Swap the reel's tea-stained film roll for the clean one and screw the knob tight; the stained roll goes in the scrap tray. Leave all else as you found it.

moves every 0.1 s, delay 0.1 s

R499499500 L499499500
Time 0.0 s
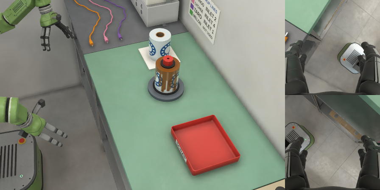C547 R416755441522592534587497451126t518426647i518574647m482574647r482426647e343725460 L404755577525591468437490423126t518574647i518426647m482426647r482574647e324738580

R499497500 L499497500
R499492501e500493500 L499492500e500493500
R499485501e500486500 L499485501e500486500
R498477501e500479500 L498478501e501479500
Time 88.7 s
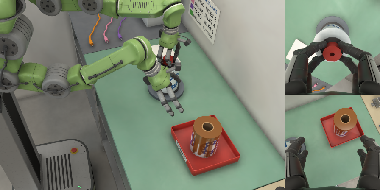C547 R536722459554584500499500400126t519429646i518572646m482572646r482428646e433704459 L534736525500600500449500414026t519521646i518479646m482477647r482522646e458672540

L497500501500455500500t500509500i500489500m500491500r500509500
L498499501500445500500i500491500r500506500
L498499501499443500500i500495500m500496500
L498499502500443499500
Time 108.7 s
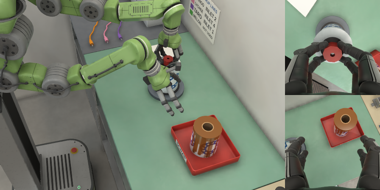C547 R536722459554584500499500400126t519429646i518572646m482572646r482428646e433704459 L534738525500600500579500439019t520518645i518483645m482481645r482519645e458680540

L498497499500513500500i501529486m501533483r501468484
Li501529486m501533483r501468484
Li501529485m501533483r501468483
L498497499500501499500i501529485m501533483r501468483
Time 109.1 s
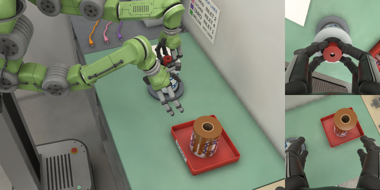C547 R536722459554584500499500400126t519429646i518572646m482572646r482428646e433704459 L534738525500600500572500430019t519518645i518483645m482481645r482519645e458679540

L498497499500509499500i502529485m502533483r502468483
L498497499500518500500i502529485m502533483r502468483
L498497499500523500500i502529485m502533483r502468483
L498497500500524500500i502529485m502533483r502468483
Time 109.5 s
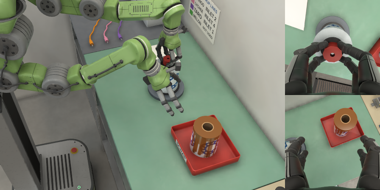C547 R536722459554584500499500400126t519429646i518572646m482572646r482428646e433704459 L534738525500600500555500417019t519518645i518483645m482481645r482519645e458678540

L498497500500525500500i502529485m502533483r502468483
L498497500499524499500i502529485m502533483r502468483
L498497500499524499500t499482492i502526488m502530486r502471486
L498497500500525500500t499480490i502529485m502533483r502468483
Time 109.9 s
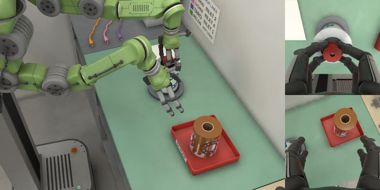C547 R536722459554584500499500400126t519429646i518572646m482572646r482428646e433704459 L534738525500600500524500403019t519518645i518483645m482481645r482519645e458677540

L498497500500525500500i502529486m502533483r502468484
L497497500500524500500i502529486m502533483r502468484
L497497500500524499500t498480491i502529485m502533483r502468483
L498497500500525499500i502529485m502533483r502468483
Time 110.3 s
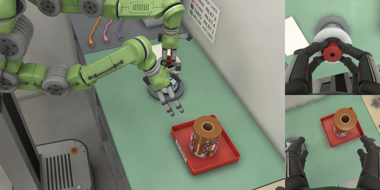C547 R536722459554584500499500400126t519429646i518572646m482572646r482428646e433704459 L534738525500600500489500401019t519518645i518483645m482481645r482519645e458675540

L498497500500525500500i502529485m502533483r502468483
L498497500500524500500i502529485m502533483r502468483
L498497500499519500500i502530485m502532483r502468483
L498497501499513500500i502530485m502532483r502468483
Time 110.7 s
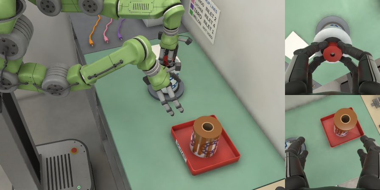C547 R536722459554584500499500400126t519429646i518572646m482572646r482428646e433704459 L534738525500600500460500408019t519517645i518482645m482482645r482519645e458673540

L498499500500498500500i502530484m502532483r502468483
Li502530484m502531483r502467483
Li502530485m502532483r502468483
Li502530485m502532483r502468484
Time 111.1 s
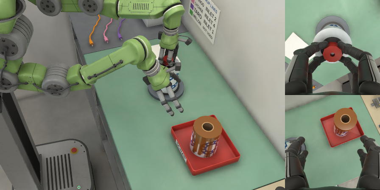C547 R536722459554584500499500400126t519429646i518572646m482572646r482428646e433704459 L534738525500600500462500407020t519518645i518482645m482482645r482519645e458674540

Li502530485m502532483r502468484
Lt499486494i502522491m502524490r502477490
L498498500t500496499i501507498m501507498r501493498
Lt500501500i500499500m500499500r500501500e500502500
L498498500t500501500i500499500m500499500r500501500
L498498500500500500500t499502500i500499500m500499500r500501500
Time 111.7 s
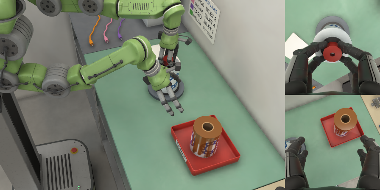C547 R536722459554584500499500400126t519429646i518572646m482572646r482428646e433704459 L534737525500600500462500408024t520519645i518480646m482479646r482521646e458674540

L498497501t499502500i500499500m500499500r500502500
L497495501t499507500i500494500m500494500r500506500
L497485501t500513500i500485500m500486499r500514500
L495475502500498499500t500518501i500482501m500480500r500519501
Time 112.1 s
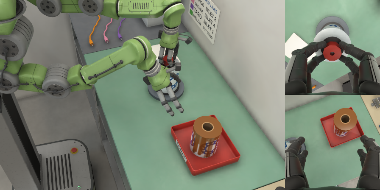C547 R536722459554584500499500400126t519429646i518572646m482572646r482428646e433704459 L534735525500600500461500408036t519526646i518474646m482473646r482527646e458673540

L488471507498494495500t500520501i500480501m500480500r500520501
L479475513496490491500t500520501i500481501m500481501r500519501
L473484517495487489500t500514500i500485500m500487500r500514500
L471491517495486489500
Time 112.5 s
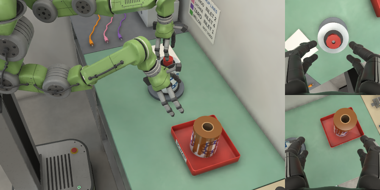C547 R536722459554584500499500400126t519429646i518572646m482572646r482428646e433704459 L529724528512599496473500404083t519550647i518451647m482450647r482549647e446680544

L471496517495485489500
L473497516495485489500
L473497516495486489500
L473497516495486489500
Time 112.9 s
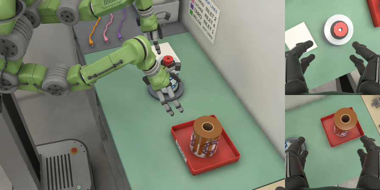C547 R536722459554584500499500400126t519429646i518572646m482572646r482428646e433704459 L518722535530595493492495400089t519552646i518447647m482447646r482553647e429694548

L473497516494485489500
L473497516494485489500
L473497516495486489500
L476498515496487490500
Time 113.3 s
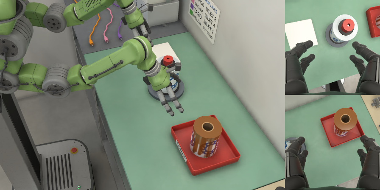C547 R536722459554584500499500400126t519429646i518572646m482572646r482428646e433704459 L508720541547588494511487401089t519552646i518447647m482447646r482553647e412705552

L485499509497492493500
hold
L499501501500499500500
hold
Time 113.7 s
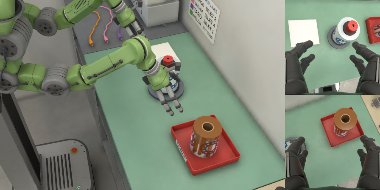C547 R536722459554584500499500400126t519429646i518572646m482572646r482428646e433704459 L504720543553584495517483403089t519552646i518447647m482447646r482553647e406708552

hold
L498499500
hold
hold
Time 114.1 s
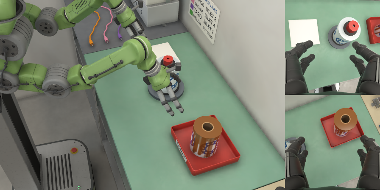C547 R536722459554584500499500400126t519429646i518572646m482572646r482428646e433704459 L504720543553585495517484403089t519552646i518447647m482447646r482553647e406708552

hold
hold
hold
hold
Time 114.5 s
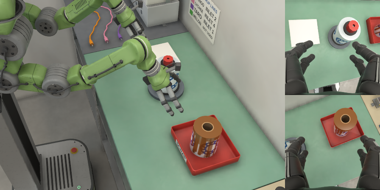C547 R536722459554584500499500400126t519429646i518572646m482572646r482428646e433704459 L505720543553585495517484403089t519552646i518447647m482447646r482553647e406708552

L498499500
hold
hold
hold
hold
